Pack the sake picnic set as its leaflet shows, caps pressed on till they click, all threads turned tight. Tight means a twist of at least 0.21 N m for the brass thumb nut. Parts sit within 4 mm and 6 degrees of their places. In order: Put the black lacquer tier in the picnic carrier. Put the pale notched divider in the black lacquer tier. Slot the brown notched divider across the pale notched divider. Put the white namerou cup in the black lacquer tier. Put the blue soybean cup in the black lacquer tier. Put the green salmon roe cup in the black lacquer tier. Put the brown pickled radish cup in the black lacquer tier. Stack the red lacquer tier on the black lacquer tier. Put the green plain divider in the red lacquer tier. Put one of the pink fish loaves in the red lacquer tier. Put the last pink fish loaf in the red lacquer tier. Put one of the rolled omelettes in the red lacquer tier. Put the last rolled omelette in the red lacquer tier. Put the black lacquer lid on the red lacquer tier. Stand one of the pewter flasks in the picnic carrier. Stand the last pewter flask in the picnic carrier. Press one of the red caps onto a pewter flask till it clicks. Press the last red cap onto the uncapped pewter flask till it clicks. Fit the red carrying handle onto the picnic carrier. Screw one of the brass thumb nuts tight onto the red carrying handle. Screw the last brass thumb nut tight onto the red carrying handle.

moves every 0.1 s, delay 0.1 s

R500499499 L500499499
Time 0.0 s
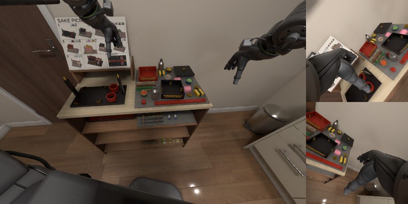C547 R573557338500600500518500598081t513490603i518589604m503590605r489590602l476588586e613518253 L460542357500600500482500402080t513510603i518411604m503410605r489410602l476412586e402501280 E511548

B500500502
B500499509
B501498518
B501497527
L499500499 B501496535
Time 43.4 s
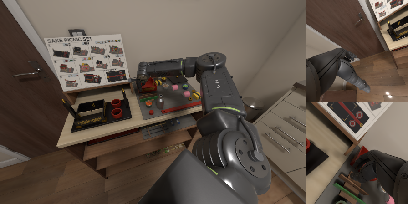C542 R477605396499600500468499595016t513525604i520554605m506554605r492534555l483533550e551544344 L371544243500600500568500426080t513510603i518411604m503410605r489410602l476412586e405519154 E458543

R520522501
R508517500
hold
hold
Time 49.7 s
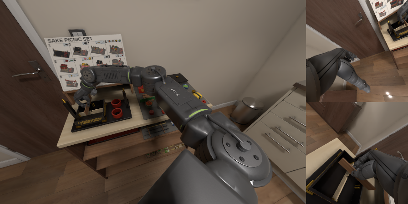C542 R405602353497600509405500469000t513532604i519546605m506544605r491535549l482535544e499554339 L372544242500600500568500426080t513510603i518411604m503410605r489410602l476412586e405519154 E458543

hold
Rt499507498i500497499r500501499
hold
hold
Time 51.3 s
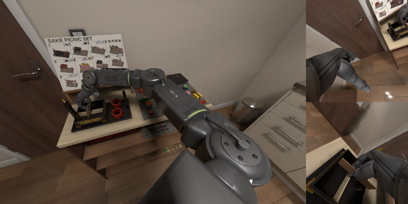C542 R405605353496600509407500463000t513532605i520546605m506545606r491536548l482535544e499556339 L372544242500600500568500426080t513510603i518411604m503410605r489410602l476412586e405519154 E458543

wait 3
R502500500
R502502500
R502504500t500508497m499495497
R502505500
R502506499
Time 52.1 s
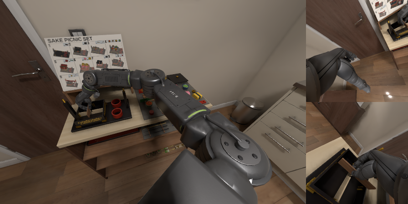C542 R405607353496600509407500463000t513532604i520546605m505544605r491536548l482535544e499557339 L372544242500600500568500426080t513510603i518411604m503410605r489410602l476412586e405519154 E458543

R502505499
R502505498
R502505498499500500500
R502505498498500500500
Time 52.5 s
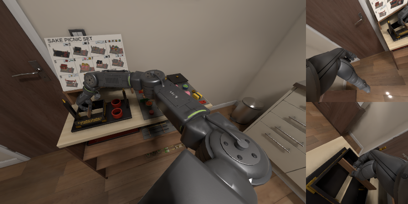C542 R405608352496600509407500463000t513532604i520546605m505544605r491536548l482535544e499558339 L372544242500600500568500426080t513510603i518411604m503410605r489410602l476412586e405519154 E458543

R502505499497500499500
R501505500496500499500
R501506501495500499500
R501506501496500499500
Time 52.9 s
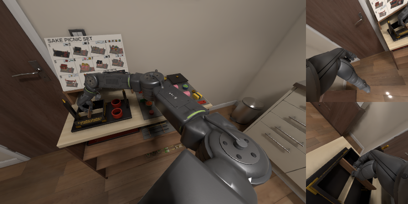C542 R405610352497600505407499463000t513532604i520546605m505544605r491536548l482535544e498559338 L372544242500600500568500426080t513510603i518411604m503410605r489410602l476412586e405519154 E458543

R501506501496500499500
R501505501
R501505501
R501505500
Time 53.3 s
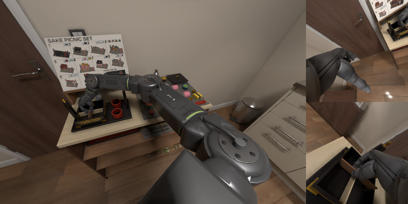C542 R405613352499600501407499463000t513532604i520546605m505544605r491536548l482535544e496562337 L372544242500600500568500426080t513510603i518411604m503410605r489410602l476412586e405519154 E458543

R501506500
R502507500
R501499500
hold
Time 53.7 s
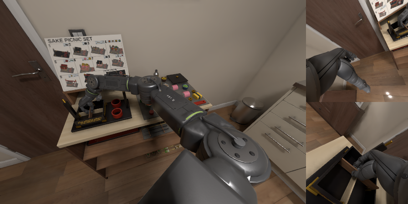C542 R405614353498600501407499463000t513532604i520546605m505544605r491536548l482535544e495563337 L371544243500600500568500426080t513510603i518411604m503410605r489410602l476412586e405519155 E458543

hold
R502498499
hold
hold
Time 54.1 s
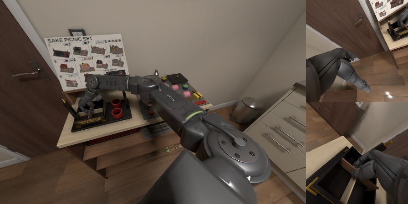C542 R405613352499600501407499463000t513532604i520546605m505544605r491536548l482535544e496562336 L372544242500600500568500426080t513510603i518411604m503410605r489410602l476412586e405519154 E458543

Rt501508498m500496499
R502498500
R502494500
R502489500
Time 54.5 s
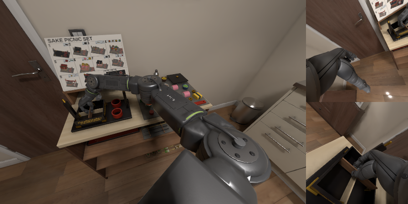C542 R405613353499600501407499463000t513532605i520546605m505545606r491536548l482535544e496562337 L372544242500600500568500426080t513510603i518411604m503410605r489410602l476412586e405519154 E458543

R501484500
R501482500
R502483500498500501500
R502485501497499502500
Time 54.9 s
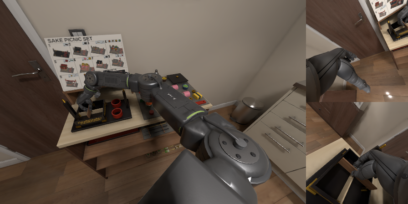C542 R405608353498600501407499463000t513532605i520546605m505545606r491536548l482535544e496560337 L372544242500600500568500426080t513510603i518411604m503410605r489410602l476412586e405519154 E458543

R502490501497499502500
R502494501
hold
hold
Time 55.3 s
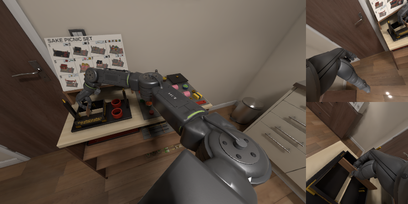C542 R405605353497600498407496463000t513532605i520546605m505545606r491536548l482535544e496559337 L372544242500600500568500426080t513510603i518411604m503410605r489410602l476412586e405519154 E458543

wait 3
R501501500502500501500
R502503499505499502500
R502505499506499503500
R502505499
R501506499
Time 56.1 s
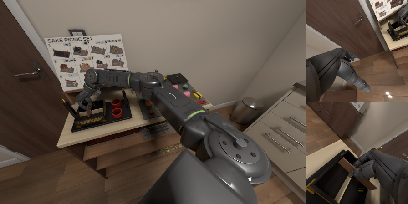C542 R405606353495600502408496462000t513532605i520546605m505545606r491536548l482535544e498560338 L372544242500600500568500426080t513510603i518411604m503410605r489410602l476412586e405519154 E458543

R502506499
R502506499
R502505497
R502505497
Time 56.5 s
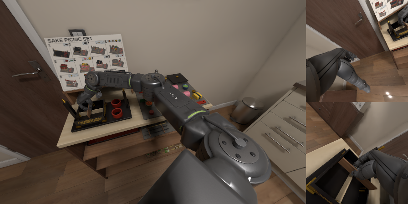C542 R405608353494600504408496462000t513532605i520546605m505545606r491536548l482535544e499561338 L372544242500600500568500426080t513510603i518411604m503410605r489410602l476412586e405519154 E458543

R502505498498500499500
R502505500496500499500
R501506501495500499500
R501506501495500499500
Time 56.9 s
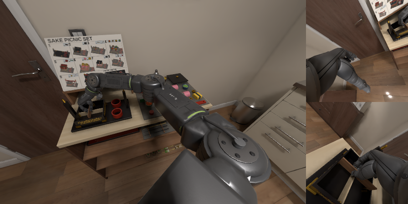C542 R406610352495600502408496462000t513532605i520546605m505545606r491536548l482535544e498562338 L372544242500600500568500426080t513510603i518411604m503410605r489410602l476412586e405519154 E458543

R501506501496500499500
R501506501497500499500
R501506501
R501506500m499495497
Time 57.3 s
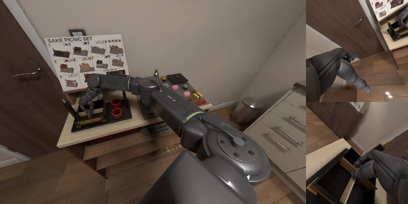C542 R405613353496600497408495462000t513532605i520546605m505545606r491536548l482535544e496564337 L372544242500600500568500426080t513510603i518411604m503410605r489410602l476412586e405519154 E458543

R501506500
R502506500
R502506500
R502506500
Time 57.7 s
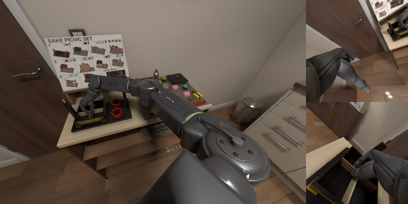C542 R405615353496600496408495462000t513532605i520546605m504544605r491536548l482535544e495565336 L372544242500600500568500426080t513510603i518411604m503410605r489410602l476412586e405519154 E458543

R501506500
R501505500
hold
hold
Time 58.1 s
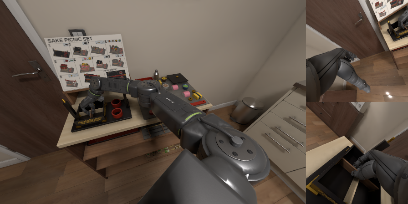C542 R405617353496600496408495462000t513532605i520546605m504544605r491536548l482535544e494567335 L372544243500600500568500426080t513510603i518411604m503410605r489410602l476412586e405519154 E458543

hold
Rt500506498i499498499m500497498
R502499499500501500500t500502500i500499500m500499500
Rt500499500i500501500m500501500
R502499500500500500500t500499500i500501500m500501500
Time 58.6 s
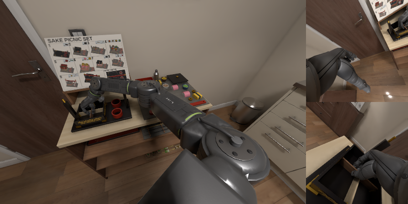C542 R405617353496600496408495462001t513532605i520546605m504545605r491536548l482535544e495567335 L372544242500600500568500426080t513510603i518411604m503410605r489410602l476412586e405519154 E458543

Rt500498500i500502500m500502500
R502499499500500500500t500498500i500503500m500502500
Rt500495500i500506500m500506500r500500501l500500501
R501499499500500500500t500495500m500507500r500499504l500499503
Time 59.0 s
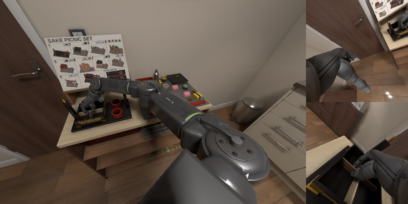C542 R405617353497600496408495462005t513530605i520548606m504547606r491536548l482535544e495567335 L372544242500600500568500426080t513510603i518411604m503410605r489410602l476412586e405519154 E458543

R501498500i500504500
R501494500t500499500i500501500m501501500r500498505l501498504
R502481500t500495500i500505500m501505500e500488502
R504469502t500490500i500510500m501510500l501499502e504480504
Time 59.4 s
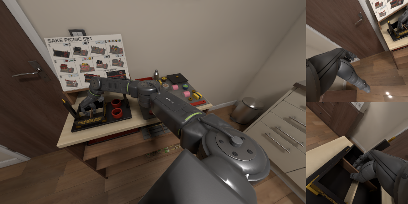C542 R405617353497600496408495462015t513525605i520553605m505553606r491534552l482534547e494566335 L372544242500600500568500426080t513510603i518411604m503410605r489410602l476412586e405519154 E458543

R512462510500505500500t500485500i500515500m500516500r500500502l500500501e514477510
R523463521500510500500t500482500i500517500m500518500l500500501
R534465532500516500500t500481500i500518500m500518500
R542467539500520499500
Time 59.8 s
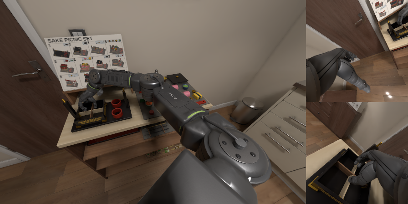C542 R408606356497600496406496467044t513511605i520568606m505568606r492534555l482533549e499559339 L372544242500600500568500426080t513510603i518411604m503410605r489410602l476412586e406519155 E458543

R547468542500522499500t500493499
R549470543499522499500e545481512
R551472543499522499500e544482509
R553475543500522499500t500499500e542483507
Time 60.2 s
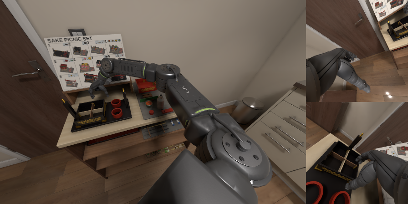C542 R422595370497600498401496490069t512499605i520580606m506580606r491534556l482533550e514553345 L372544242500600500568500426080t513510603i518411604m503410605r489410602l476412586e405519154 E458543

R555479542500522499500e543486504
R557482541500523499500e543490502
R559487540500523499500e542492500
R560491538500523499500e540494499
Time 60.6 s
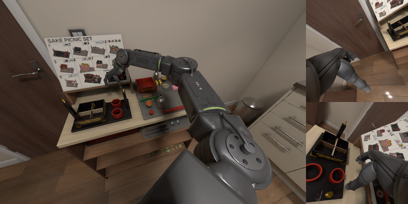C542 R440588384497600498401497517070t512498605i520580606m506580606r491534556l482533550e530548347 L372544243500600500568500426080t513510603i518411604m503410605r489410602l476412586e405519154 E458543

R562496537500524499500e540496497
R562500535500524499500e538499496
R563506533500524498500e535500495
R563509532500523498500
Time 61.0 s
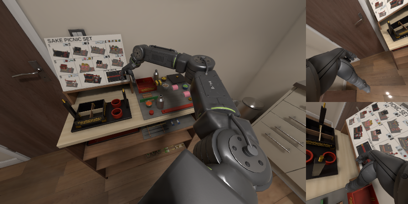C542 R461586397497600499410498543070t512498605i520580606m506580606r491534556l482533550e544547346 L371544243500600500568500426080t513510603i518411604m503410605r489410602l476412586e405519154 E458543

R563513531500523499500
R563516530500523499500
R562519530500523499500
R562521530500522498500
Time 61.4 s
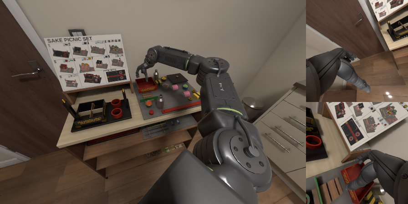C542 R482590409498600499425499566070t512498605i520580606m506580606r491534556l482533550e555548344 L371544243500600500568500426080t513510603i518411604m503410605r489410602l476412586e405519154 E458543

R561522530500522499500
R560522531501522499500
R559523531501523499500e507505498
R557524531501523498500
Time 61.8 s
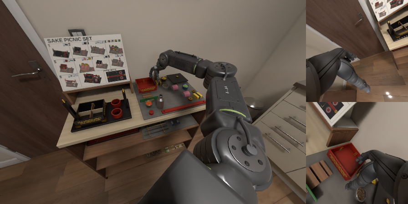C542 R505599421498600499447500585070t512498605i520580606m506580606r491534556l482533550e563552341 L371543243500600500568500426080t513510603i518411604m503410605r489410602l476412586e405519154 E458543

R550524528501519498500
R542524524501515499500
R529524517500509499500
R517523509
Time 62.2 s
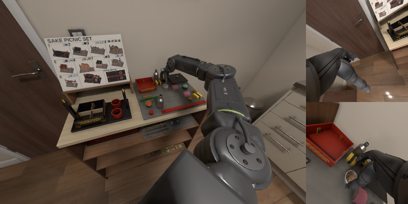C542 R520606429500600500465500594070t512498605i520580606m506580606r491534556l482533550e562554341 L371544243500600500568500426080t513510603i518411604m503410605r489410602l476412586e405519154 E458543

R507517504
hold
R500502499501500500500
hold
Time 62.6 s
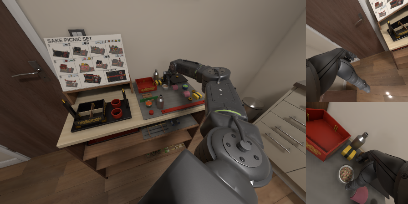C542 R524613432500600499469501595070t512498605i520580606m506580606r491534556l482533550e560556342 L371544243500600500568500426080t513510603i518411604m503410605r489410602l476412586e405519154 E458543

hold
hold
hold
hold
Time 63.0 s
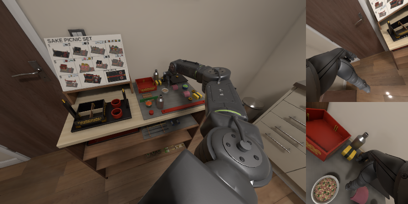C542 R524613432500600500469500595070t512498605i520580606m506580606r491534556l482533550e561556342 L371544243500600500568500426080t513510603i518411604m503410605r489410602l476412586e405519154 E458543

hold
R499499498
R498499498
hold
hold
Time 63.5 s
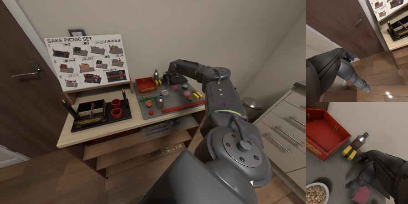C542 R524613432500600500469500595070t512498605i520580606m506580606r491534556l482533550e561556342 L371544243500600500568500426080t513510603i518411604m503410605r489410602l476412586e405519154 E458543

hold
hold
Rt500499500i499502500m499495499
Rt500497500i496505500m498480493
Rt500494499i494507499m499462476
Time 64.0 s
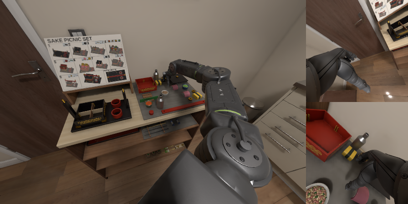C542 R524613432500600500469500595070t512497605i520582606m505577605r491534556l482533550e561556342 L371544243500600500568500426080t513510603i518411604m503410605r489410602l476412586e405519154 E458543

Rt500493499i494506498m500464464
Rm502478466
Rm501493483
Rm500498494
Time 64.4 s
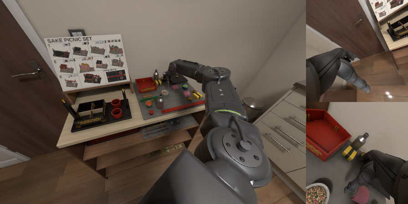C542 R524613432500600500469500595059t512490603i513587605m505537568r491534556l482533550e561556342 L371544243500600500568500426080t513510603i518411604m503410605r489410602l476412586e405519154 E458543

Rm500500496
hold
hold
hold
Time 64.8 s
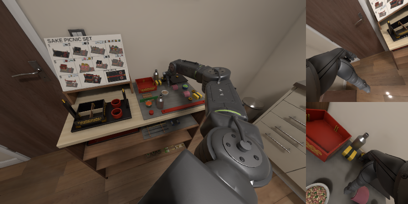C542 R524613432500600500469500595059t512490603i513587605m505537562r491534556l482533550e561556342 L371544243500600500568500426080t513510603i518411604m503410605r489410602l476412586e405519154 E458543

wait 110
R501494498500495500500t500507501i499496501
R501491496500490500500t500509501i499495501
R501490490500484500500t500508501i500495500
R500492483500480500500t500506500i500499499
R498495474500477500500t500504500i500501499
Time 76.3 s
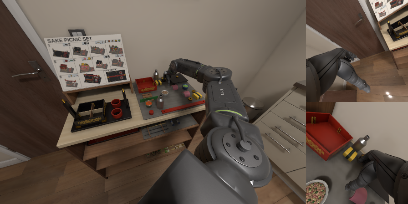C542 R524611431500600500460500592048t513498604i512579607m505537562r491534556l482533550e562556342 L371544243500600500568500426080t513510603i518411604m503410605r489410602l476412586e405519154 E458543

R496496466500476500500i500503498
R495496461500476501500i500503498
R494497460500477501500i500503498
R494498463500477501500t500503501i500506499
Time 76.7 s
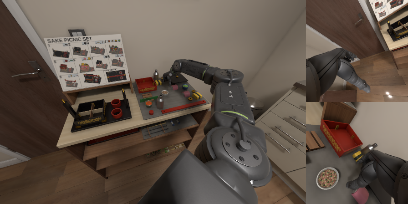C542 R522610420501600501435500576043t513502604i513577607m505537562r491534556l482533550e573556336 L371544243500600500568500426080t513510603i518411604m503410605r489410602l476412586e405519154 E458543

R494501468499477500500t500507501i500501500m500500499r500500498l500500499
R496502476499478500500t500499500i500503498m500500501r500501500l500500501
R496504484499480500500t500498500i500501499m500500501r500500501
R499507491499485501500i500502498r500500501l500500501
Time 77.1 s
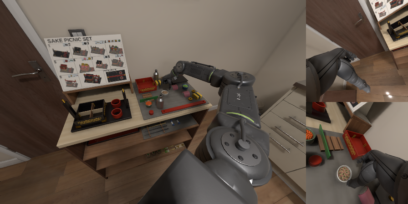C542 R521610411501600501419500559040t513506605i513579607m505537562r492534555l482533549e576557334 L371544243500600500568500426080t513510603i518411604m503410605r489410602l476412586e405519155 E458543

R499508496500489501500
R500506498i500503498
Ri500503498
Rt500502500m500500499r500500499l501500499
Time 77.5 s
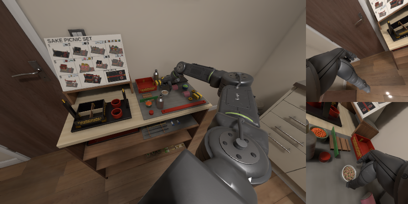C542 R520613408500600500411500546042t513502605i513577607m505537563r492534556l482533550e575558335 L371544243500600500568500426080t513510603i518411604m503410605r489410602l476412586e405519154 E458543

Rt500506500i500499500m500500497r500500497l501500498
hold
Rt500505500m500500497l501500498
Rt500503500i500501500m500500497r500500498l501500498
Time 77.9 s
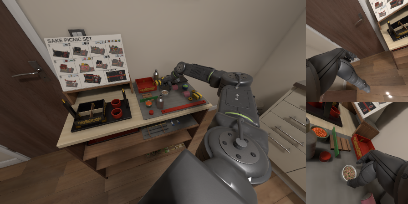C542 R520613408500600500411500545035t513508605i513573608m505537560r492534553l482533548e575558335 L371544243500600500568500426080t513510603i518411604m503410605r489410602l476412586e405519154 E458543

Rt500494500i500510498m500500503r500500502l500500502
Ri500508498r500500503
Rt500494499i500505498
Ri500502498m500500501
hold
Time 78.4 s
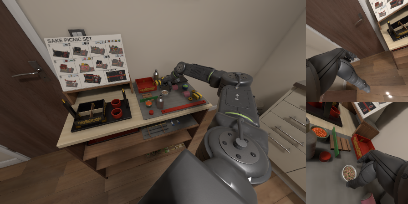C542 R520613408500600500411500546042t513502605i513578607m505537562r492534555l482533550e575558335 L371544243500600500568500426080t513510603i518411604m503410605r489410602l476412586e405519154 E458543

Ri500503498
Rt500502501i500506499
Rt500507501i500501500m500500499r500500499l500500499
Rt500508500i500499500m500500497r500500497l501500498
hold
Rm500500497l501500498
